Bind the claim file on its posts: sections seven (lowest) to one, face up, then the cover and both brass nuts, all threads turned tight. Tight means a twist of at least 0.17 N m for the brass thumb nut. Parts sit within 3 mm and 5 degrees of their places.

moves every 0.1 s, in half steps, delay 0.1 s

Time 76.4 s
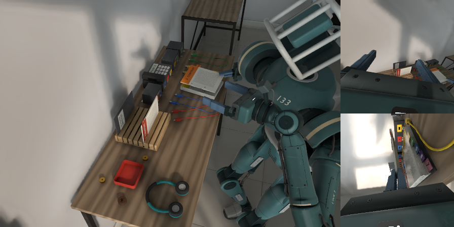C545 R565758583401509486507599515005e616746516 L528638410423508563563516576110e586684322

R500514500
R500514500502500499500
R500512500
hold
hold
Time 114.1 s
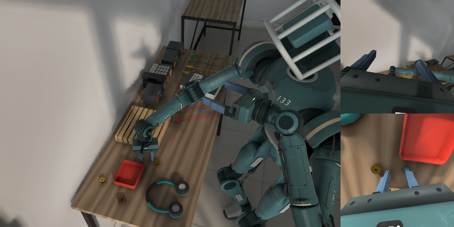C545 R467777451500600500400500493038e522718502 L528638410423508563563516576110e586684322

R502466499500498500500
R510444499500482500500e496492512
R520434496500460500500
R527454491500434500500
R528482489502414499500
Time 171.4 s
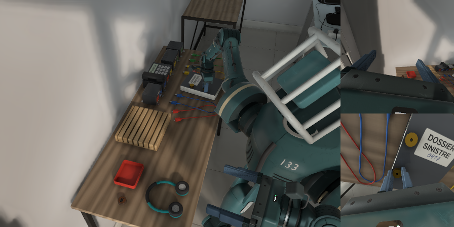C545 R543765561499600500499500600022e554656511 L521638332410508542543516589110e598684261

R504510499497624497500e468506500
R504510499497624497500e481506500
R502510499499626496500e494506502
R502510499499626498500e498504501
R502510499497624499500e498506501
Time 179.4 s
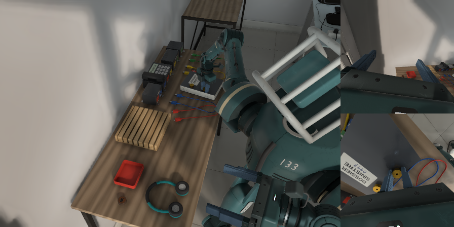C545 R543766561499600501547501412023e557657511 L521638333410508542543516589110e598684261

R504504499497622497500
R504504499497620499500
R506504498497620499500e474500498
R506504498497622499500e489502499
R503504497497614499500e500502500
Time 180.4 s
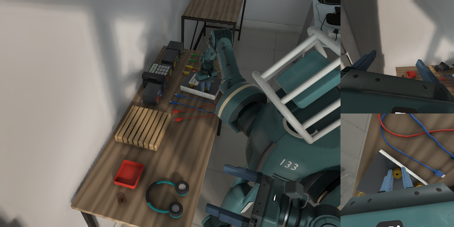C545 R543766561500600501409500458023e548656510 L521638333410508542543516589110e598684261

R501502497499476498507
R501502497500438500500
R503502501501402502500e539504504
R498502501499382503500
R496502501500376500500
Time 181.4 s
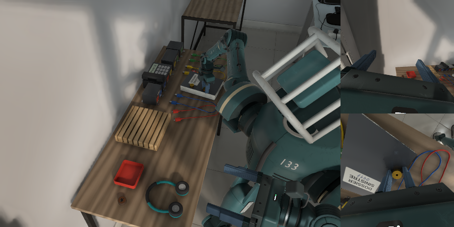C545 R544766561500600500543500410029e562658511 L521638333410508542543516589110e598684261

R498500501499378503500
R501500502501378502500e539522498
R501500502503378501500
R501500502503378501500
R500502500500378500500
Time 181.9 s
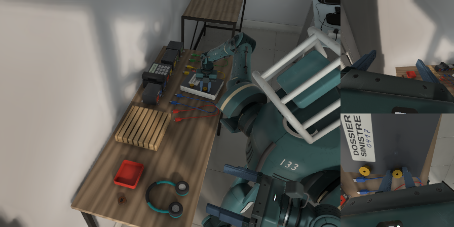C545 R543766561500600500600500497030e571663511 L521638333410508542543516589110e598685261

R498500501500378500500
R500500500501380502500
R501500502501380502500
R500500500503378501500e524522496
R498500501503378501500
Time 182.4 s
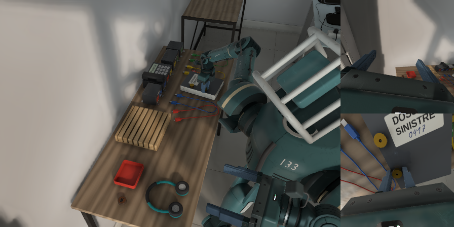C545 R543766561500600500550500587030e576667510 L521638333410508542543516589110e598684261

R500500500500378500500
R500500500500378500500
R500500500500378500500
R500500500501378502500
R500500500501378502500e515520495
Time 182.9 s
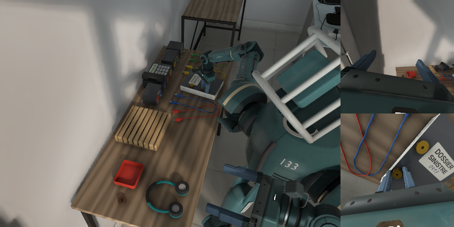C545 R543766561500600500446500584030e580672509 L521638333410508542543516589110e598684261

R500500500502380499500
R500500500502380499500e502502499
R500500500500378500500
R500500500500386500500
R500500500500426500500
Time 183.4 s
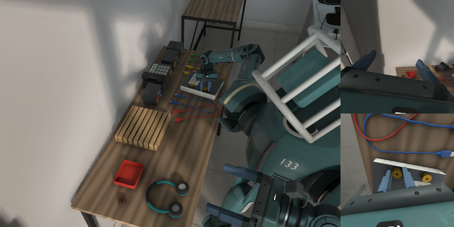C545 R544766561500600500400500493030e582674508 L521638333410508542543516589110e598684261

R498500501500470500500
R500500500
hold
R500500500500502500488
R500500500500508500500
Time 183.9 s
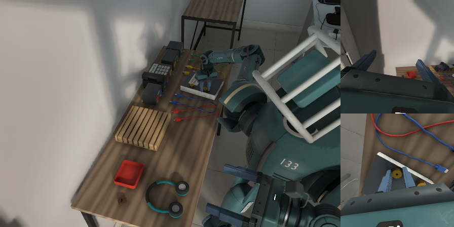C545 R543766561500600500404500471030e583675508 L521638333410508542543516589110e598684261

R500500500500522500500
R498500501500560500500
R498500501500598500500
R498500501500616500500
R499500498500620500500
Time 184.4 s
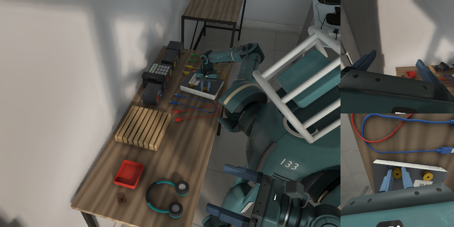C545 R544766561500600500402500521023e582674509 L521638333410508542543516589110e598684261

R497500499498622501500
R497500499498622501500
R498500501500622500500
R500500500499622498500e486484502
R500500500499622498500
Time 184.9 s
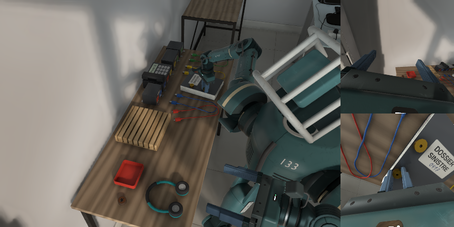C545 R543766561500600500472500596023e578669510 L521638333410508542543516589110e598684261

R500502500500622500500
R502502499500622500500
R502502499497622499500
R501502497497622499500
R501502497497622499500
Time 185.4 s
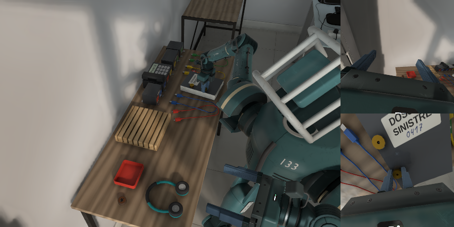C545 R543766561500600500572500569023e573664510 L521638333410508542543516589110e598684261

R501502497497622499500e473486502
R501502497497622499500
R501502497497622499500
R501502497497622499500
R501502497497620499500
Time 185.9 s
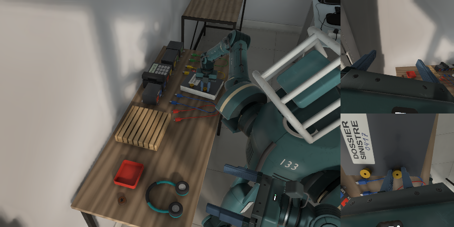C545 R543766561499600500595501469023e565660511 L521638333410508542543516589110e598684261

R501502497497622499500e465490501
R501502497497622499500
R499502498497622499500
R499502498497620497500
R499502498497622497500e461498498
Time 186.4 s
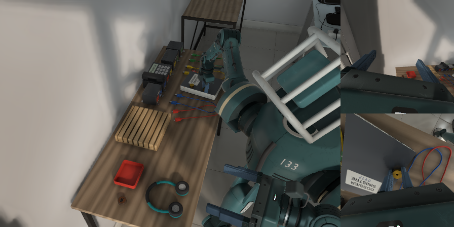C545 R543766561499600500517500401023e556657511 L521638333410508542543516589110e598684261

R501502497499622498500
R500502500499622498500e479500499
R500502500497622499500e491502499
R500502500498614501500e500502500
R500502500500574500500
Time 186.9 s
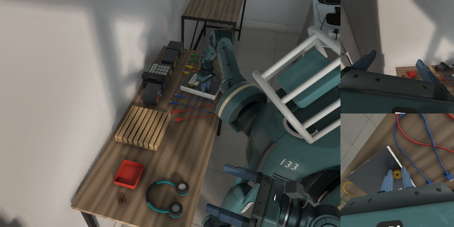C545 R543766561500600500421500439023e548656511 L521638333410508542543516589110e598684261

hold
hold
hold
R502502499500492500510
R502502499500476500507
R500502500500438500500
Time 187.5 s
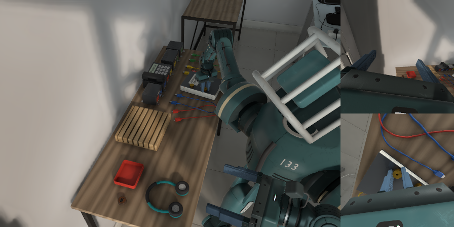C545 R543766561500600500410500457023e548656510 L521638333410508542543516589110e598684261

R501502504500402500500e539506504
R499502503501382502500
R496502501501376502500
R496502501501376502500
R496502501501376502500
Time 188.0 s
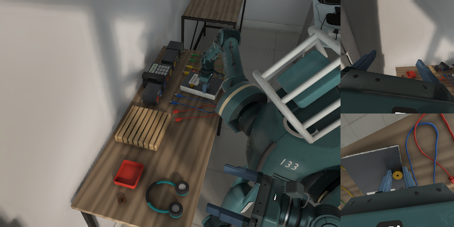C545 R544766561500600500469500405029e556656511 L521638333410508542543516589110e598684261

R496502501501378502500
R498502501500378500500e540520501
R496502501500378500500
R498502501501378502500
R497500499501378502500
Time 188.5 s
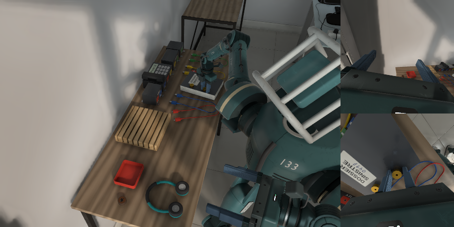C545 R544766561500600500570500428029e566660511 L521638333410508542543516589110e598684261

R500500500501378502500
R501500502500378500500
R501500502500378500500
R500500500501378502500e530524496
R500500500501378502500
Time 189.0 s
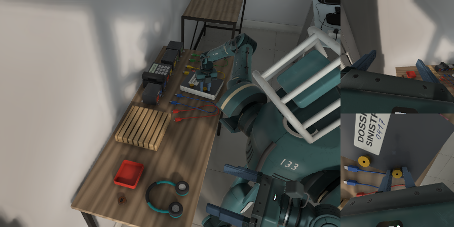C545 R543766561500600500596500529030e572664510 L521638333410508542543516589110e598684261

R500500500501378502500
R498500501503378501500
R501500502503378501500
R500500500500378500500
R500500500500378500500
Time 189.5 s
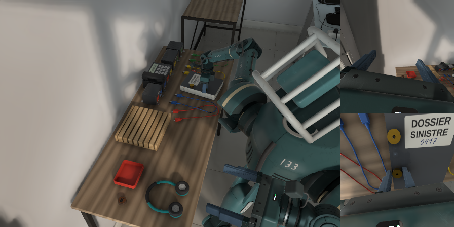C545 R543766561500600500519500598030e578669509 L521638333410508542543516589110e598684261

R500500500500380500500e515518495
R500500500501380502500
R500500500501378502500
R500500500502378499500
R500500500502378499500e500502500
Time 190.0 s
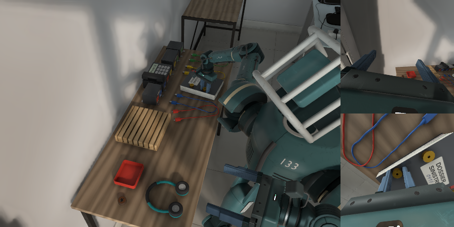C545 R543766561500600500423500563030e582674508 L521638333410508542543516589110e599684261

R500500500500378500500
R500500500500386500500
R500500500500426500500
hold
hold
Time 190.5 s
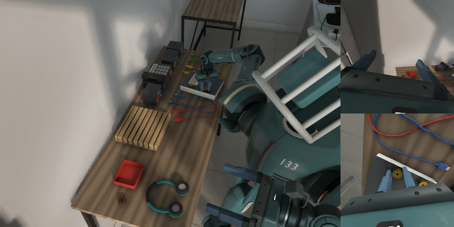C545 R543766561500600500404500473030e582675508 L521638333410508542543516589110e598684261

R500500500500500500500
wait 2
R500500500500508500488
R500500500500522500500
R498500501500560500500
R500500500500598500500
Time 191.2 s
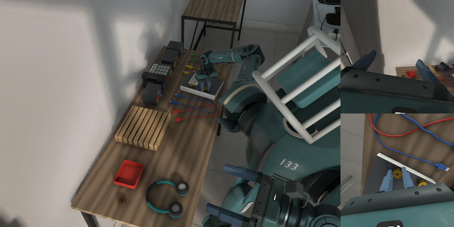C545 R543766561500600500403500477024e582675508 L521638333410508542543516589110e598684261

R500500500500616500500
R500500500500620500500
R500500500498622501500
R500500500497622499500e490488501
R500500500499622498500
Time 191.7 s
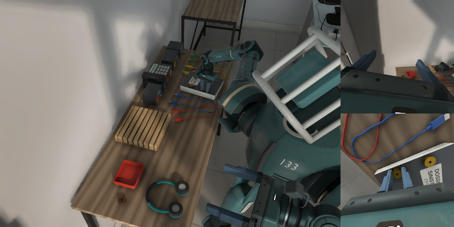C545 R543766561499600500426500568024e579671509 L521638333410508542543516589110e598684261

R500500500499622498500
R502500499500622500500
R502500499500622500500
R502500499497622499500
R502502499497622499500
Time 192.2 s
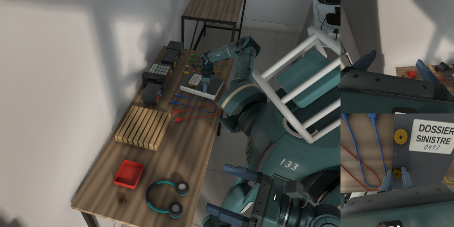C545 R543766561500600500525500597023e575666510 L521638333410508542543516589110e598684261

R502502499499622498500
R501502497499622498500e475482502
R501502497497622499500
R501502497497622499500
R502502499499622498500
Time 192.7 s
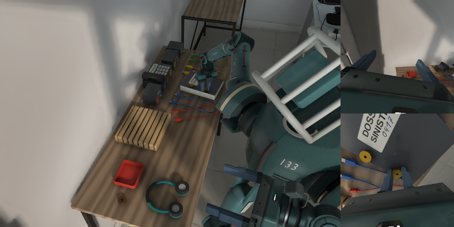C545 R543766561500600500597500523023e569662511 L521638333410508542543516589110e598685261

R502502499499622498500
R502502499499622498500
R502502499497622499500e470490499
R504502499497622499500
R504502499497622499500
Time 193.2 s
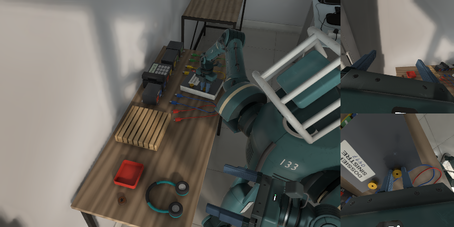C545 R543766561500600500565501424023e559658511 L521638333410508542543516589110e598684261

R504502499499622498500
R504502499497622497500
R504502499497622497500
R504502499497622499500e477502499
R504502499499622498500e496500499
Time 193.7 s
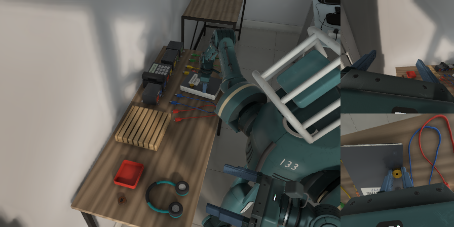C545 R543766561500600500464500407023e549656511 L521638333410508542543516589110e598684261

R503502497497614499500e503502501
R503502497497574499500
R503502497499530498500
hold
hold
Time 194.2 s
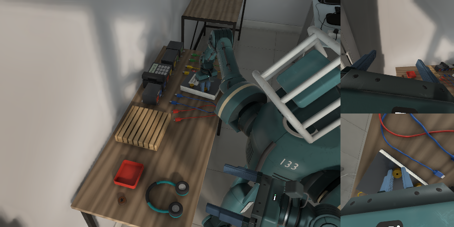C545 R543766561500600500409500458023e548656510 L521638333410508542543516589110e598684261

R501502497498492501510
R501502497498478501507
R501502497500442500500
R500502500500406500500e536502501
R498502501500388500500
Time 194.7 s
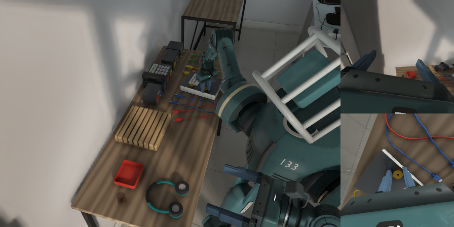C545 R544766561500600500418500442030e550656511 L521638333410508542543516589110e598684261

R496500501501384502500
R496500499501384502500
R498500501500386500500
R498500501500386500500
R498500501501386502500e540514500
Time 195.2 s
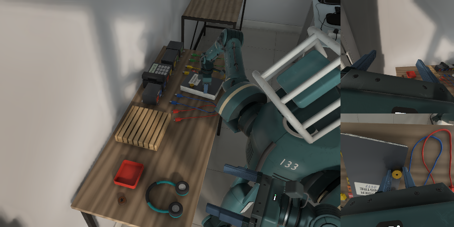C545 R543766561500600500505500400030e559657511 L521638333410508542543516589110e598684261

R500500500501386502500
R500498500500386500500
R500498500500386500500
R500500500501386502500
R500500500501386502500e535520497
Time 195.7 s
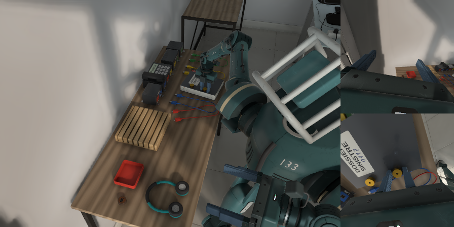C545 R543766561500600500588500453030e567661511 L521638333410508542543516589110e598684261

R500500500503386501500
R501500502503386501500
R500500500500386500500
R498498501500386500500
R498498501500386500500
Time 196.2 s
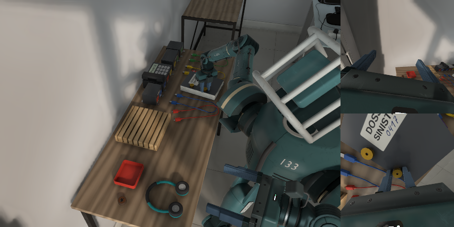C545 R544766561500600500587500550030e575666510 L521638333410508542543516589110e598684261

R500498500501386502500
R500500500501386502500e523522494
R500500500503386501500
R500500500502386499500
R500500500500386500500
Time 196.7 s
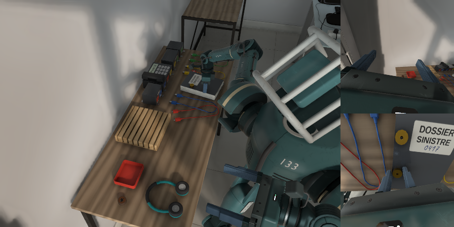C545 R543766561500600500503500600030e579670509 L521638333410508542543516589110e598684261

R500500500500386500500
R500500500500386500500
R500498500500392500500e511516496
R500498500501430502500
R500500500
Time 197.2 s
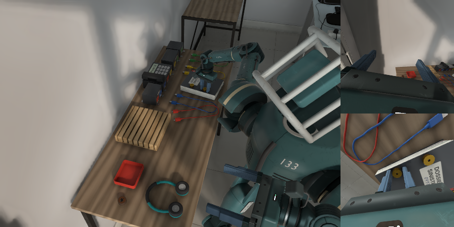C545 R543766561500600500417500556030e582674508 L521638333410508542543516589110e598684261

R498500501500496500500
hold
R500500500500502500470
R500500500500508500500
R500500500500522500500e490486503
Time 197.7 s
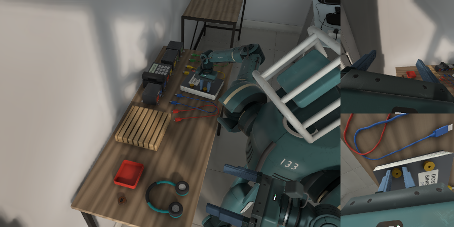C545 R543766561500600500411500546026e582674508 L521638333410508542543516589110e598684261

R498500501500560500500
R498500501500598500500
R500502500500618500500
R500504500499622498500
R500506500497624499500
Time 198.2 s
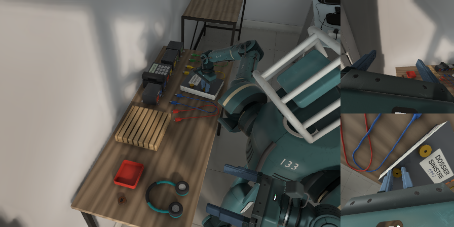C545 R544766561500600500452500588023e580670509 L521638333410508542543516589110e598684261

R500506500498624501500
R500508500498624501500
R500510500499624498500
R500508500499624498500
R499506498497622499500
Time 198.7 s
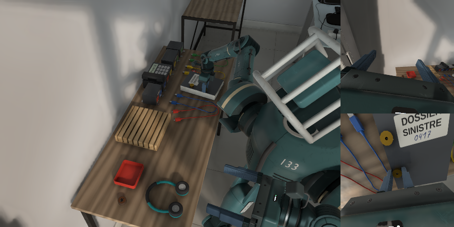C545 R543766561500600500556500583025e574665510 L521638333410508542543516589110e598684261

R501504497497622499500e476488504
R501504497497622499500
R501504497499624498500
R499504498499616498500
R499504498497576499500
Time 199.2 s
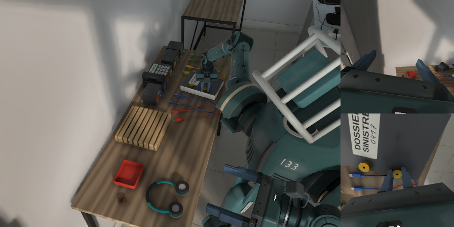C545 R543766561500600500599500490022e567661511 L521638333410508542543516589110e598684261

R499504498498532501500
hold
hold
R499504498500536500500e496498499
R499504498499570498500
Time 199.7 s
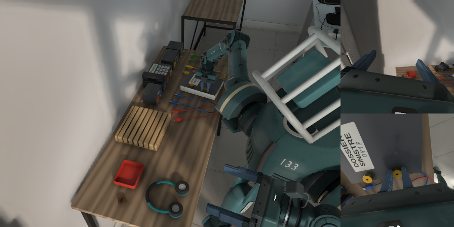C545 R543766561500600500591500458022e564660511 L521638333410508542543516589110e598684261

R499506498497586499500
R499506498497588499500
R499506498498588501500
R501506497500588500500
R501506497499586498500e477498501
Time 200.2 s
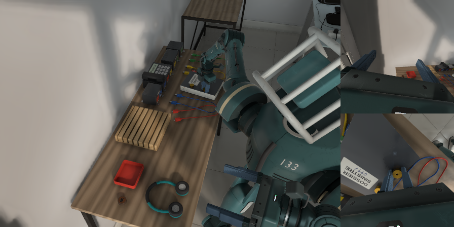C545 R543766561500600500544500410023e559658511 L521638333410508542543516589110e598684261

R501506497497582499500
R502506499497554499500
R504506499
R506506498497506499500
hold
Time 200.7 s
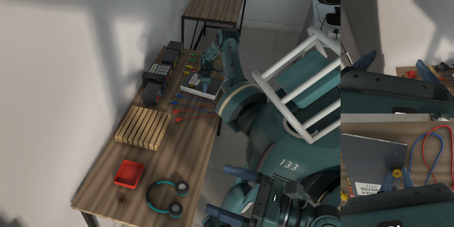C545 R543766561500600501492501400024e554657511 L521638332410508542543516589110e598684261

hold
R506504498499500498514
R506500498
hold
hold
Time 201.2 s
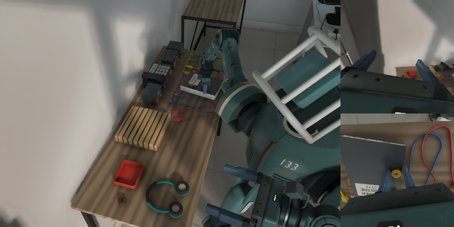C545 R543766561500600501491501400036e554656511 L521638333410508542543516589110e598684261

hold
hold
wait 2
R497482499
R490464501500496500500
R464456506500480500500
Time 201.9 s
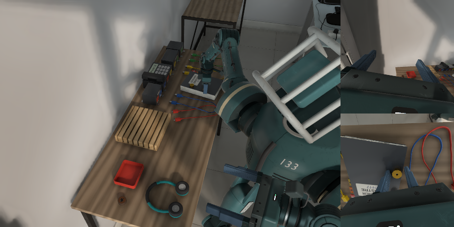C545 R543765561500600500491500400038e554655511 L521638333410508542543516589110e598684261

R439460507498460501500
R446476507498434501500
R471490507501416502500
R488498508501406502500
R492498509501404502500
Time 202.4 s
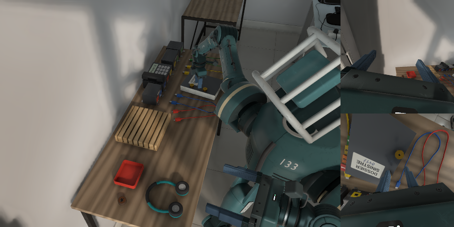C545 R533757563500600500534500406038e552653510 L521638333410508542543516589110e598684261

R490500509501402502500e527520506
R490500508500402500500e524518503
R490498508502404499500e520518504
R490498508503404501500
R490498508501404502500
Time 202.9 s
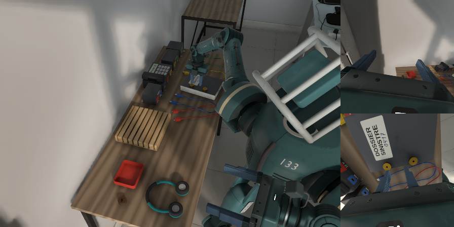C545 R531757565500600500594500465038e558657511 L521638333410508542543516589110e598684261

R490498509500404500500
R490498509500404500500
R490498508500404500500
R490498508501404502500
R490498508501404502500
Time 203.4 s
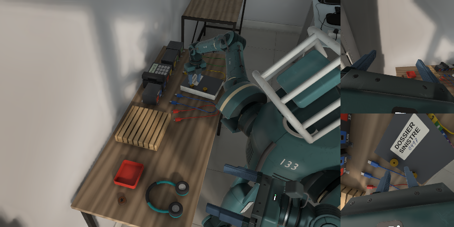C545 R528756567500600500588500548038e561662512 L521638333410508542543516589110e598684261

R490498509501404502500
R490500508500404500500
R493502504502404499500
R494504502503404501500
R499504503501402502500e513520500
